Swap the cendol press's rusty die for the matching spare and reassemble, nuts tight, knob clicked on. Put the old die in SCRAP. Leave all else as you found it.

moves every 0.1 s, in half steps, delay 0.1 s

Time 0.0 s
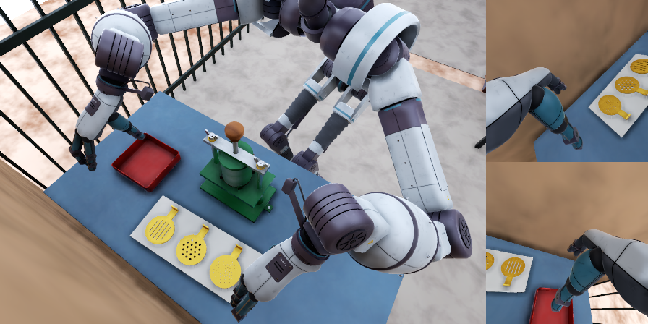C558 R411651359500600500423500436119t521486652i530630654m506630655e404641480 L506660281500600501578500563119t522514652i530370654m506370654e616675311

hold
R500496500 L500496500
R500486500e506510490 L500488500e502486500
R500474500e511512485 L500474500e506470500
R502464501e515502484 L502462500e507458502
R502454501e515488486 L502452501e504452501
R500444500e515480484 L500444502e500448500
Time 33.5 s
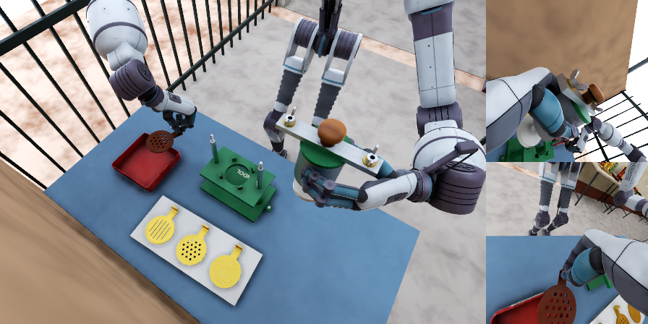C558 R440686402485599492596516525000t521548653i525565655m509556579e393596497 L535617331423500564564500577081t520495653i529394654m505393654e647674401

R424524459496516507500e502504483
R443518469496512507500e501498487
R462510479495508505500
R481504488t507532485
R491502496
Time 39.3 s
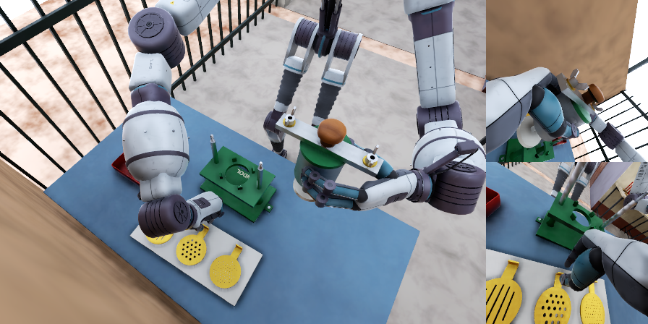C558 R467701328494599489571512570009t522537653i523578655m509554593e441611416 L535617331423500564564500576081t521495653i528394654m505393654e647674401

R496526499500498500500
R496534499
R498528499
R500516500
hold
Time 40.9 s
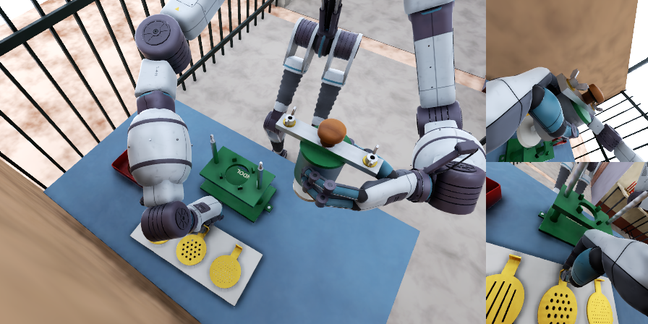C558 R466708328494599489570512570000t521545653i524568656m509554593e444614414 L535617331423500564564500576081t520495653i528394654m505393654e647674401

Rt503520492i504479491m500500496
Rt504531486i506468484
Rt505533485i506467483m500500496
Rm500500496
Rm500500496
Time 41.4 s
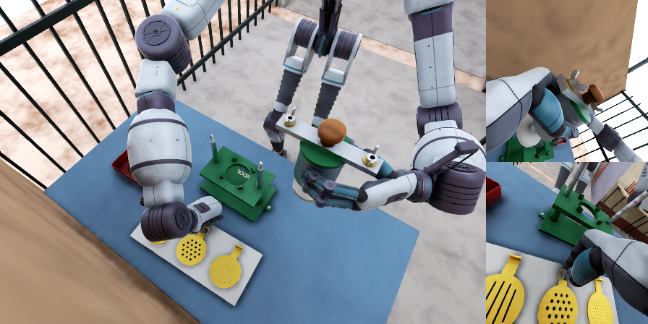C558 R466708328494599490570512570000t521547653i526565655m509554589e444614414 L535617331424500564564500576081t520495653i529394654m505393654e647674401

Rm500500496
Rm500500496
R500492502
R500478502m500500496
R500458502e481472505
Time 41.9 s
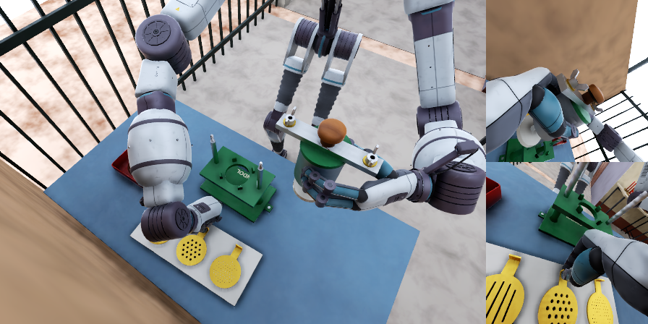C558 R466708328494599490570511570000t521547653i525565655m509554583e444614414 L535617331423500564564500577081t520495653i529394654m505393654e647674401

R503432503e469460508
R509410510498502500500i506468484m500502498e456452515
R516400523500506500500e447452528
R525396535500508500500e443452535 Lt510442488
R534402547500508500500e444456539
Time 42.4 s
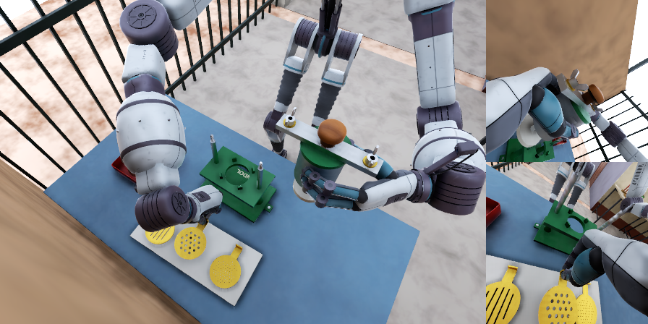C558 R468691329493599489571512569000t520547653i526564655m509556579e435605418 L535617331423500564564500577081t519495653i529394654m505393654e647674401

R541418558500508500500e445464543
R550442570498506500500e448476548
R558472584t507533485e451490551
R563492594498500500500e457500550
R563504596498500500500e462506547
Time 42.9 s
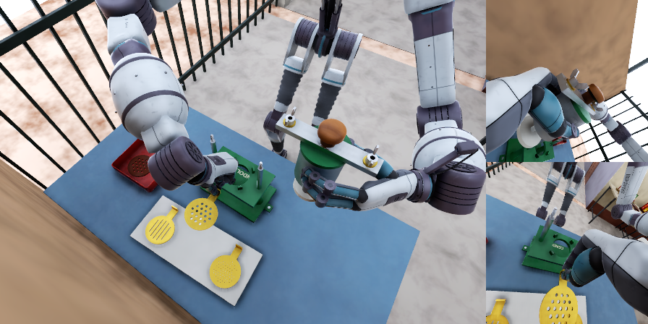C558 R479673345491599489575514565000t521547653i526564655m509556578e422597429 L535617331423500564564500577081t521495653i528394654m505393654e647674401

R563508596e468508543
R563508596498500500500e473508540
R562508592498500500500e478508534
R556508583e482508527
R544508567500500498500e486506520
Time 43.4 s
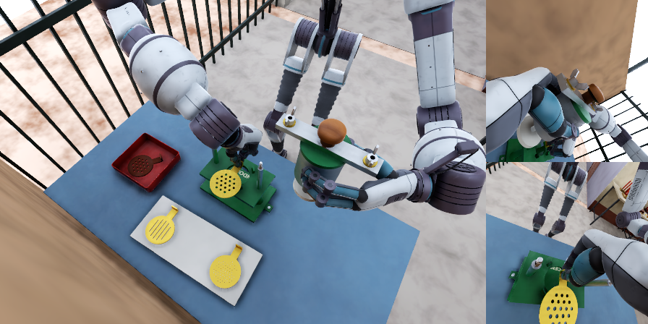C558 R494675368490599486574517565000t521547653i526564655m509556578e414598439 L535616331423500564564500577081t521495653i528394654m505393654e647674401

R530504546
R517500527498500500500
R510500516
R504500507500500500500
R503500503
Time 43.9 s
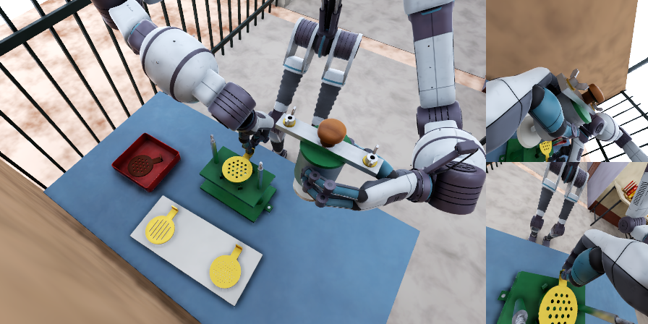C558 R501676379490598485575517564000t521547653i526564655m509556578e412599442 L535617331423500564564500577081t521495653i528394654m505393654e647674401

Rt508534484i506469484 Lt507442488
hold
hold
hold
hold
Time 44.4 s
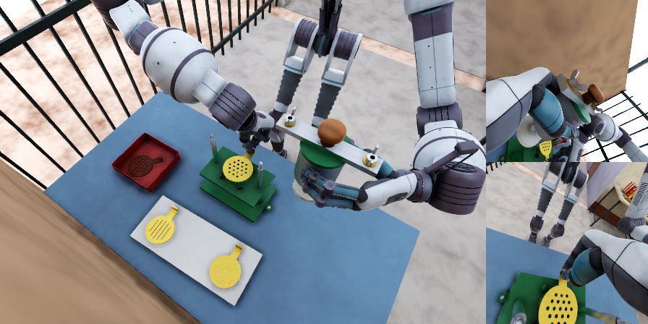C558 R502677379490599486575517564000t521547653i525564655m509556578e412599442 L535617331424500564564500576081t520495653i528394654m505393654e647674401

R499506502502502500500
R498514500503504497500
R498522500505504497500
R498522499503504497500
R500522500
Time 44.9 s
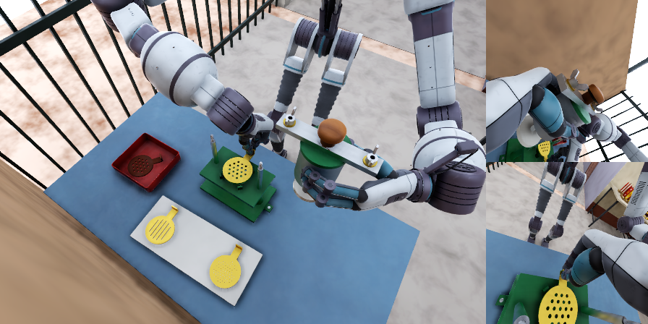C558 R501679379492599489576514563000t521547653i525564655m509556578e413602443 L535617331423500564564500577081t520495653i528394654m505393654e647674401

R500518502
R500510502
R500506500
hold
R500500500
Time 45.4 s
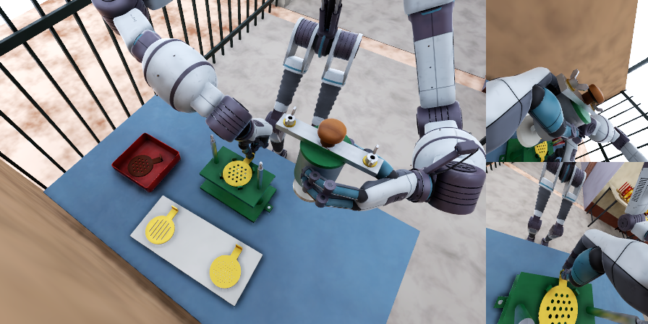C558 R501684379492599490577513563000t521547653i525564655m509556578e413604443 L535617331423500564564500576081t520495653i528394654m505393654e647674401

hold
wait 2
R500500502t505518494i503484494
R500502502t500501500i500499500
R500500502t500499500i500501500
R500496502 Lt510442488
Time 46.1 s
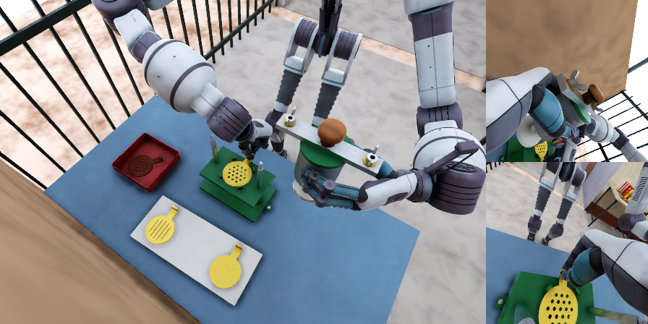C558 R501684379492599490577513563000t520546653i525566655m509556578e413604443 L535617331424500564564500576081t520495653i528394654m505393654e647674401

R498482500t501500499i500500499
R498466500500498500500t501500499i500501499e496478499
R492448508500496500500t500496499i499505499m500500501e491468504
R484440518501496498500t500492500i498511500m500499506e482466517
R462446538m500496507e466470544
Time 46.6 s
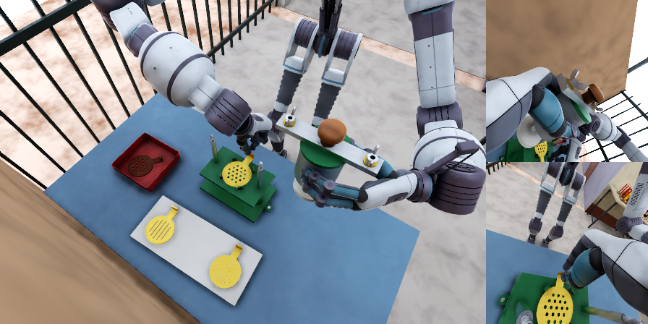C558 R501678379492599489576513564000t521544652i525568654m509556579e412601443 L535616331423500564564500577081t521495653i528394654m505393654e647674401

R440456556t501497501i499507501m500499505e455474569
R422466569502506500500m500498505e447476594
R417468570503514497500m500499505e448478606
R410472568507524494500e451482615
R408474562508530492500m500500503e456486622
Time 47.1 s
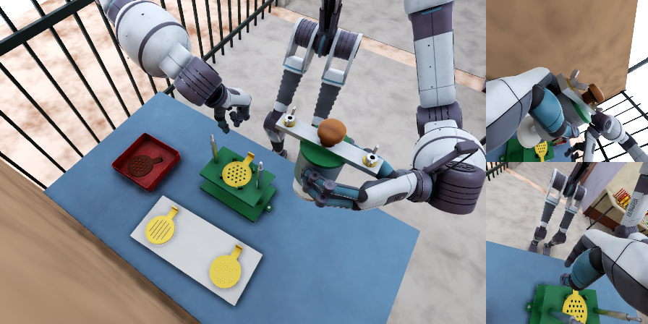C558 R484667394494599491580510560007t521538653i523578655m509552589e401594462 L535617331423500564564500577081t521495653i528394654m505393654e647674401

R411478555508532492500m500501502e465484616
R420480549509532494500e474484603
R432484534507534494500m500501502e484486584
R442486517505536497500m500501502 L499496502t507442488
R453490501503536497500 L486496510
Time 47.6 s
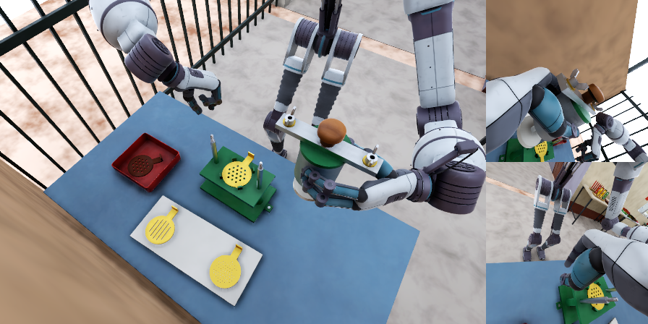C558 R464661406499600498594502535008t521538653i523578655m509553592e393590490 L535616331423500564564500577081t521495653i528394654m505393654e647674401

R461492491502538500500 L470498520
R467492484500540500500 L446494538
R470494481500540500500 L426492551
R474496480500540498500 L411494564502500501500
R476494477498540500500e498490525 L405494565
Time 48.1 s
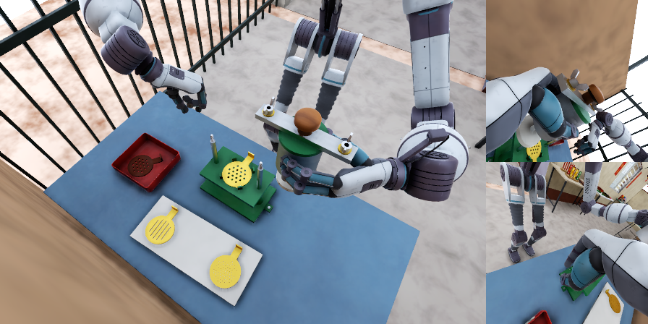C558 R455660403500600500600500505008t521538653i523578655m509554593e392589501 L525617337424500564564500576081t520495653i528394654m505393654e644676402

R477494473498540500500e498486523 L404494567
R478494470498538500500 L405494565
R482496468498538500500 L407500565
R483496465498540500500 L410510562e444522516
R484496463498540500500 L428534551
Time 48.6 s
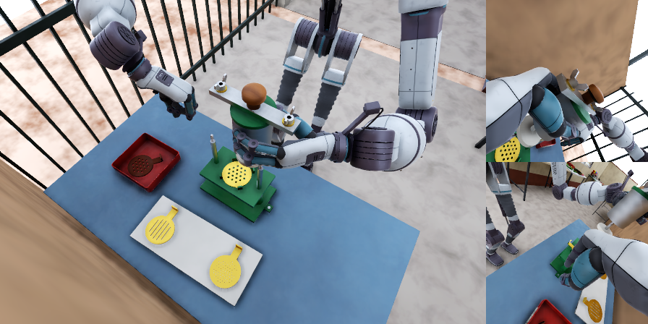C558 R449659395500600500595500467008t521538653i523578655m509554593e392587505 L499617355424499565565500576081t520495653i528394654m505393654e632680403

R486498460498540500500 L451558535
R491498455498540500500 L478588518502500500500
R496498451498540500500 L494604508
R496498450498538500500 L502614501
R494500450498538500500e500490482 L502608501
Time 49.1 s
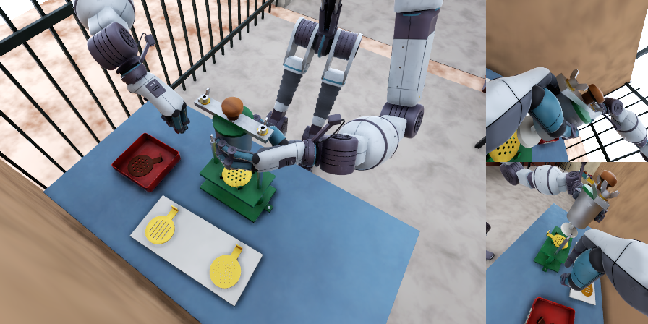C558 R446658384500600501577500437008t521538653i523578655m509554593e392587504 L490637362424499564564499576081t520495653i529394654m505393654e627686414

R494500450498538500500 L500590502
R495498454498536500500 L499572502
R495498464498530500500 L500556502
R498498474499522502500 L502546501
R498500484499514502500 L502532501
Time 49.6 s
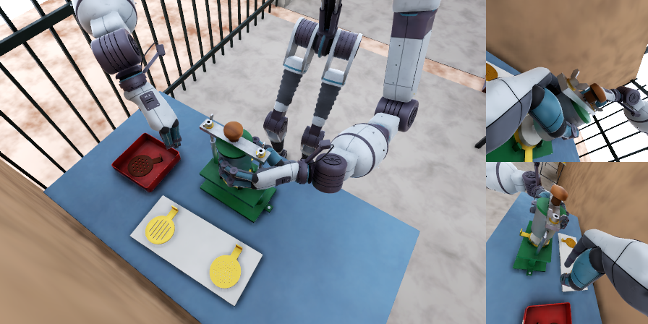C558 R444658373501600500557500418008t521538653i523578655m509554593e392585499 L490656362424498564564499576081t520495653i529394654m505393654e627690424

R500500492 L500518502
L500506500
hold
R500498500500502500500 L502498501
L502498501
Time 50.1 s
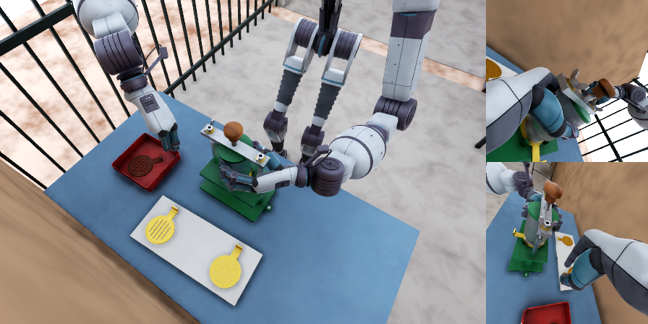C558 R444658371500600500552500414008t521538653i523578655m509554593e392585497 L490661362423498564564499577081t521495653i529394654m505393654e627690426

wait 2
R500500502
hold
L500498500498500500500
L500502498
L501504498
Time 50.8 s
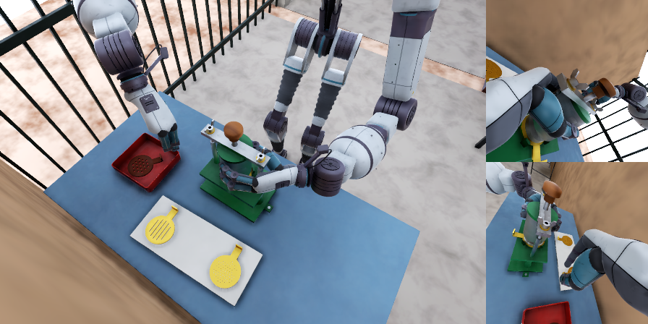C558 R444658371500600500551500414008t521538653i523578655m509554593e392585497 L490661362423499564564500577081t521495653i529394654m505393654e627690426

L502504500
L500504502
hold
L500502500
L500504500
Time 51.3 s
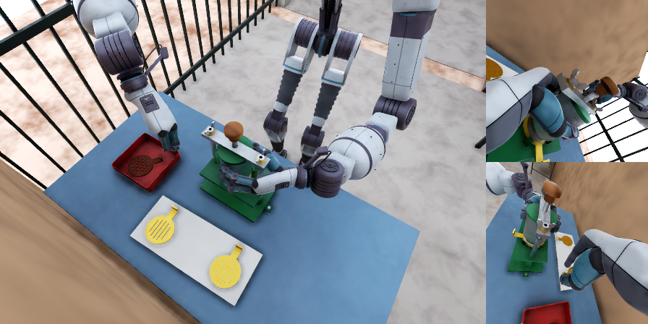C558 R444658371500600500551500414008t521538653i523578655m509554593e392585497 L490663361423499564564500577081t521495653i529394654m505393654e626690426

L500508500
L500508502
L500508502
L500508502
L500508500
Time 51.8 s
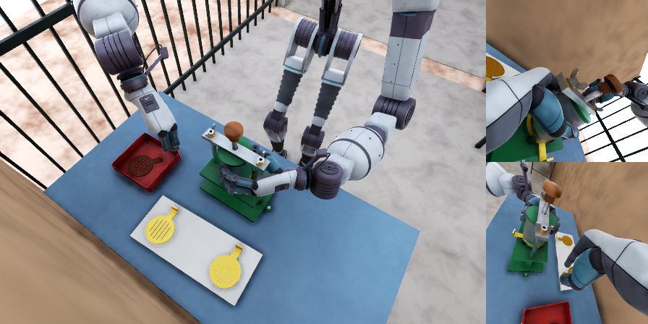C558 R444658371500600500551500414008t521538653i523578655m509554593e392585497 L490666361423499564564500577081t521495653i529394654m505393654e626691427

L500506500
hold
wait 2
L500498502
L502502501
L502508501500498500500
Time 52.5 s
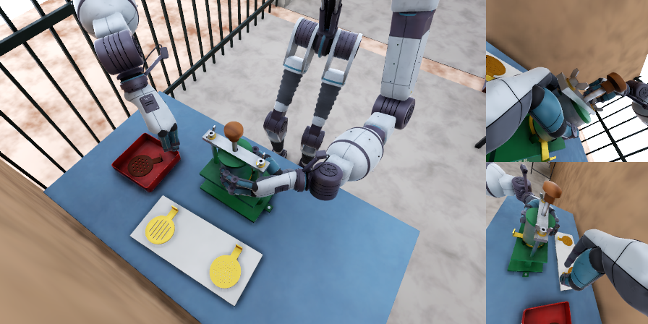C558 R444658371500600500551500414008t521538653i523578655m509554593e392585497 L490667361423499564564500577081t521495653i529394654m505393654e626691428

L502510501
L502508501
L500506502
L500504502
L500504502
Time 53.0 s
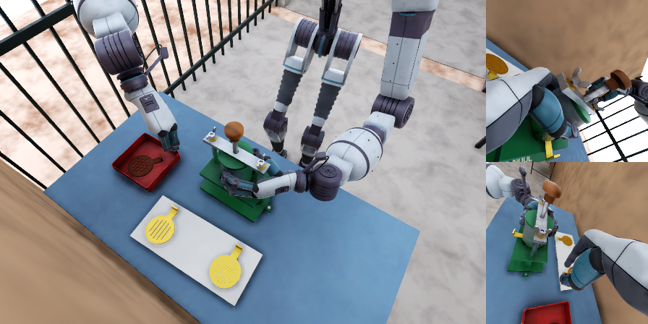C558 R444658371500600500551500414008t521538653i523578655m509554593e392585497 L490670361423499564564500577081t521495653i529394654m505393654e626691429

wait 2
L500502502t506445490i500536494m500518498
R502496500500502500500t500496500i500503500 L500504502t502473499i500518499m500509500
R502490501500506500500t500493500i499507500 L500506502t499500500i499500500m500501500
R505484503498512500500t500490500i499510500 L500504502t500501500i500499500m500499500
R505478503498516500500t500489500i498511500 L502502500
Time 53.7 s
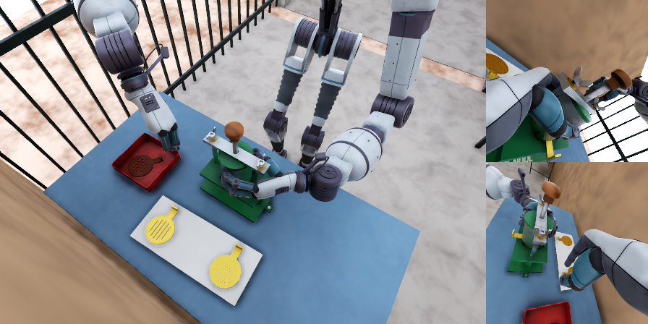C558 R444658371500600500550500413013t521535653i523581655m509554593e392585498 L490670361423499563563501577083t522496653i529393654m506392655e626691430

R507472504500520500500t500489500i499511500 L513500493500504498500t499500500i499500500m500499500
R507468504500524500500t500489500i499510500 L527500483500508498500t499501500i500499500
R509468504500526500500t500489500i500510500e498482509 L537498476497510495500t500504500i500496500m500496500
R511466503500528500500t500489500i500511500 L541494475492512492500t500505500i501493500m500492499
R511464501500528500500t500489500i500511500 L535486477484510484500t500506500i500489500m500488499
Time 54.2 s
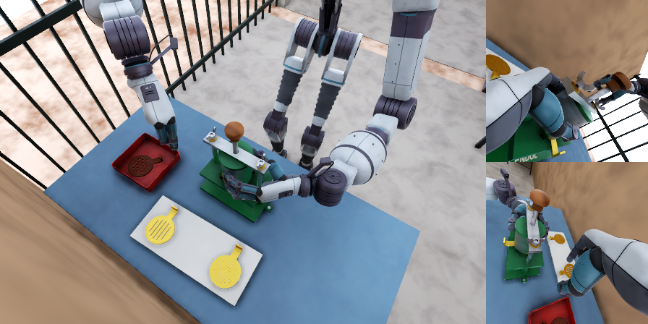C558 R446651372500600500533500406038t521518653i521598655m509554593e391582500 L494671359426501567567500574090t521499653i529389654m506389655e628690426

R511466501498528500500t500488500i500511500 L526482481478508479500t500507500i500490500m500489500
R510470500498526500500t500488500i500511500 L519478485473508474500i500494500m500494500
R513472495498526499500t500489500i500511500 L514478488472506472500
R516474490496526499500t500489500i500510500 L512476489470504472500e531464441
R519478485493528498500i500507499 L511478493470504472500
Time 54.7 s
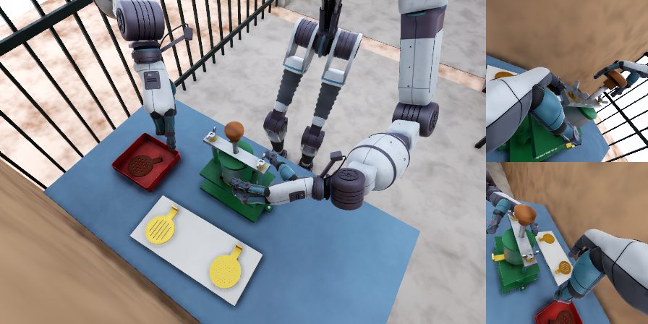C558 R449643372501600499509499400066t521499653i521617655m509554593e391580500 L501668355433527569572501569112t521508653i529376654m505376654e638682411

R520482481493526498500 L509476494470504472500
R520484474491526496500 L509474494470504472500
R523488467489524497500e505502462 L507472494470504472500
R526492465489524497500 L505466495472502472500
R528494462489524497500 L503458495472500472500
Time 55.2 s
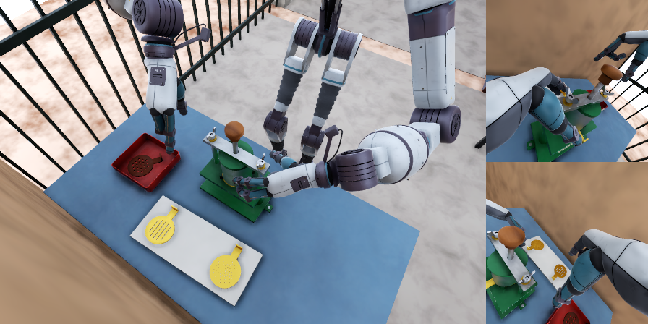C558 R454638366503600492486492401075t521492653i521622655m509554593e392581494 L504664353446559560574500567112t521509653i529376654m505376654e643673396

R528494462486524495500 L503452495470498472500
R524496465487522497500 L500446494470496472500
R521498470489520497500 L499444494470496472500
R516496475491516498500 L492444492471496474500
R514498480494512500500 L489446488469496475500
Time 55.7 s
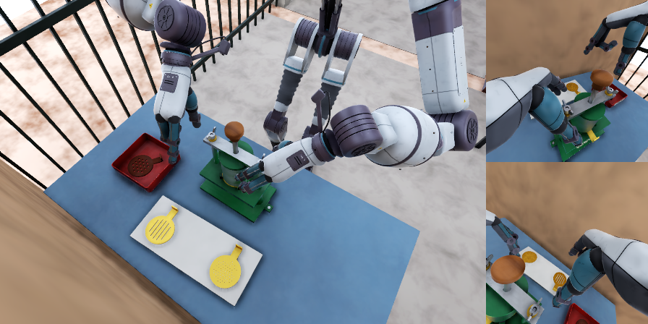C558 R460637356504598481466483407075t521492653i521622655m509554593e394585482 L505653351462583541573499569112t521509653i529376654m505376654e641662381

R509500487496506499500 L478446479466494478500
R504500493498504499500 L468450471465494482500
R501500498 L452456458464494488500
R501500498 L445466452465496492500
L450474455470496495500
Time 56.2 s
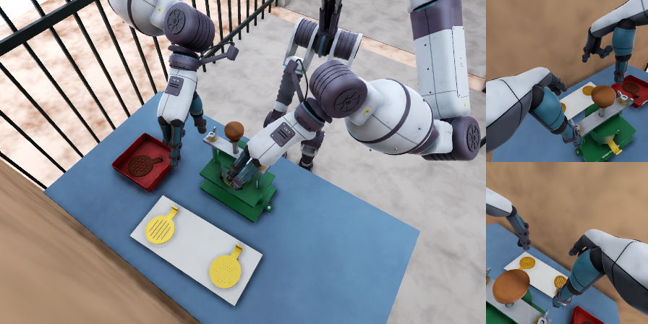C558 R462637353503597478460481410075t521492653i521622655m509554593e395586478 L499641343476596513569508572112t521509653i529376654m505376654e628652367

L462482464477498498500
L476490479485498500500
L489494488
L495498495
L497498497498500500500
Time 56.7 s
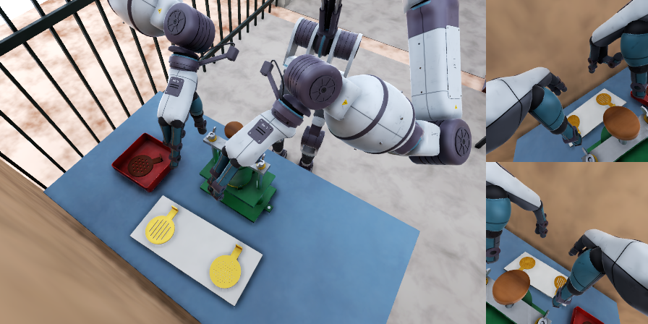C558 R462637353503597478460481410075t521492653i521622655m509554593e395587477 L491637335478598496568518571112t522508653i529376654m505376654e619649362

hold
hold
hold
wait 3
R500500498500502500500 L501502498
hold
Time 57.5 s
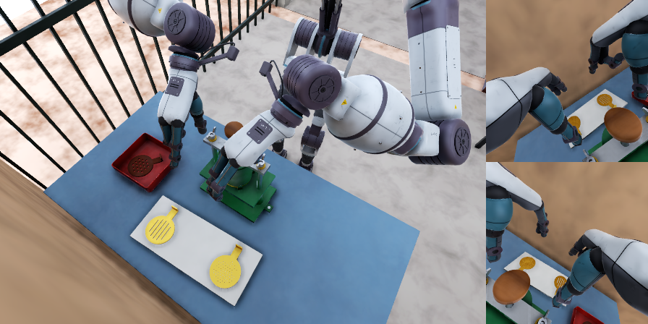C558 R463637353503597478460481410076t521492653i521622655m509554593e395587478 L490637335478597495568519571112t522508653i529376654m505376654e619649362

hold
hold
R520508505e502498491 L518506506
R540516511500498500500 L538514511
R555522513 L553518514
R550522512 L550520512
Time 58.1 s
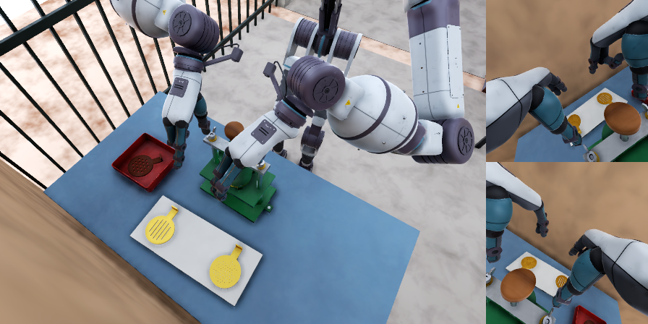C558 R466638354503597478460481410076t521492653i521622655m509554593e396587475 L493638335478597495568519571112t522508653i529376654m505376654e623649364

R530530503 L530530505
R505540495 L505538497
R485540489e500514502 L485540489
R474532488e498506509 L474530486
R465518490e493500520 L465518490
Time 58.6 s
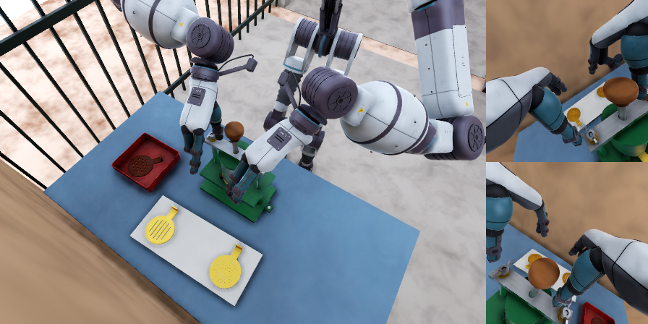C558 R472646354503597478460481410076t521492653i521622655m509554593e397592472 L499646336478597495568519571112t522508653i529376654m505376654e631652368

R459508500e491498531 L459508500
R455500517e487494547 L455502517
R459498535e485492555 L459500535
R480502550e487496555 L480502550
R505500554t497498499e491498539 L506500556
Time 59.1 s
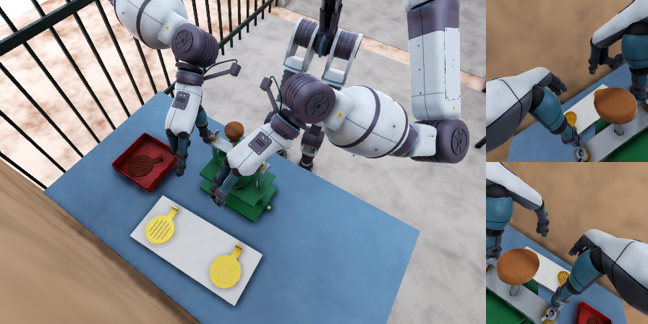C558 R462649356503597478460481410075t524493654i521622655m509554593e395591480 L490648337478597495568519571112t519509653i529376654m505376654e622654368

R535498543t497497499 L533498543t504501500
R553500522t498494498 L553502522
R557500488 L557500488t502504499
R547500464t502496499 L544500462t500505499
R519502446t504498500e513502445 L517502446t498504499
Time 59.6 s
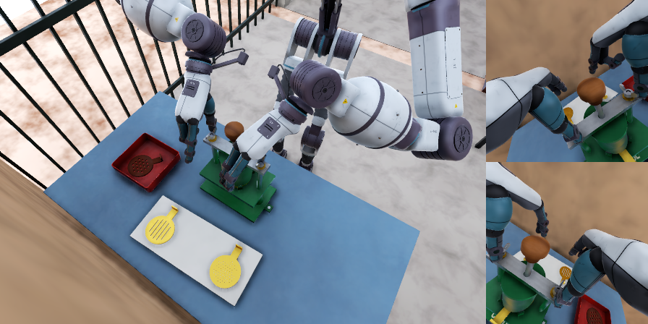C558 R469649363503597477461480410076t518491653i521622655m509554593e395593481 L497648345478597494568520571110t525506654i529376654m505376654e629656370

R490502445e508494465 L488502443t496502499
R461500460t504503501 L461502460t495499500
R446500483 L447500485t496496501
R446500514t501506501 L447500517t498495501
R458500537t498505501 L460500539t501494501
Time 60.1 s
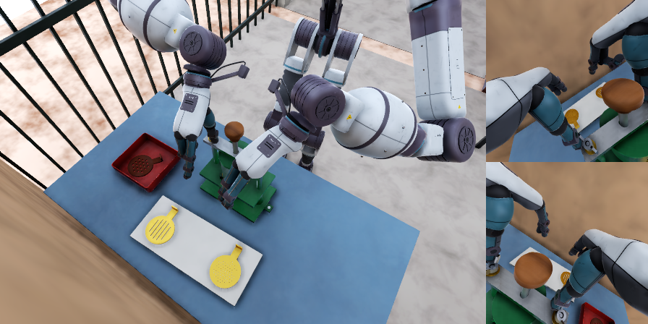C558 R467649353503598478460481410080t524488652i521622655m509554593e396592475 L494649335478597495568519571117t519513652i529376654m505376654e625654368

R485500553e487494555 L488500552t503495501
R512500555t495500500e491496537 L516500554t504498501
R541500539e499502504 L540498537t505501501e542502510
R555500515t497495499e506508474 L555500513t504504500
R553498483t500494499e514508447 L553500481t502505499
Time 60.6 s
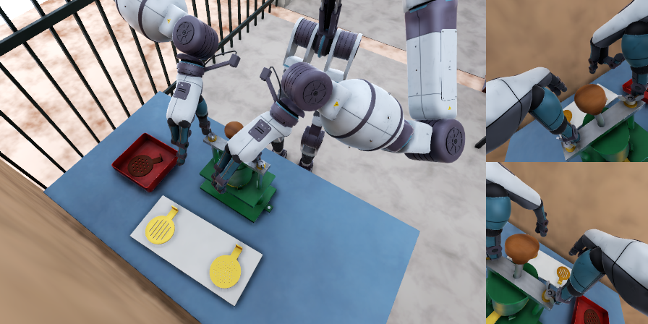C558 R464649363504597477460481410072t520496654i521622655m509554593e394592485 L492649345478597495568519571106t521503654i529376654m505376654e624657370

R541502459e515508438 L538502455t499505498
R513502445t504497500e514504449 L509502444t496504498
R486502446t505501501e509500469 L480502445t495502499
R458502463t505503501e497494503 L456502466t495499500
R444502489t503505502 L445500493t496496501
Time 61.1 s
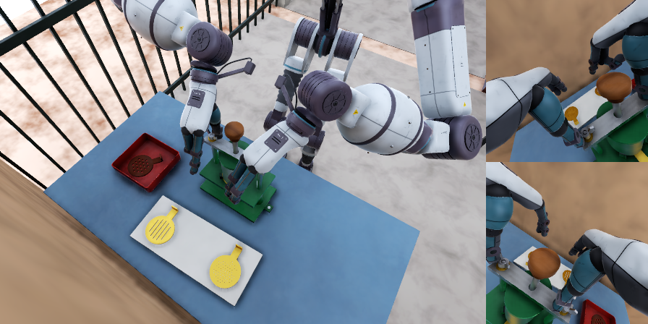C558 R471649356503598478461481410082t519486652i521622655m509554593e397593474 L499649338478597495568519571116t524512652i529376654m505376654e630654369

R447498519t500505501 L451500525t499494502
R464498544t498505501 L466498546t501494502
R491498556t496503500 L498500556t503496502
R517500553t495499500e494498533 L523500552t505499501
R543502532t495496499e500502498 L547500530t505502500
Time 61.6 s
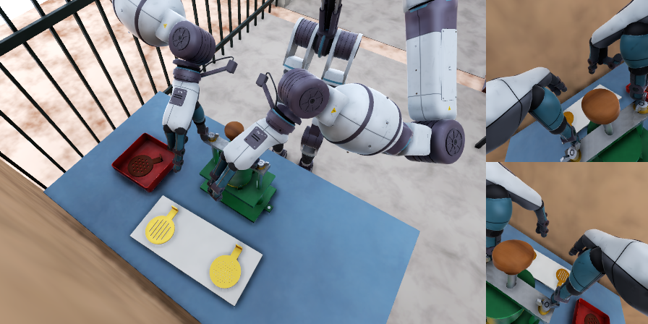C558 R461649359503597478460481410071t525497654i521622655m509554593e394592484 L489649342478597495568519570109t517505654i529376654m505376654e621656368

R558500508t497494498e508506465 L556500502t504505499
R554502478t500494498e513510443 L550502471t502506498
R536500456t504495499e515506438 L531502449t498506498
R507502445t505498500e513502453 L500502442
R479502448t506501501e505498478 L473502449t495500500
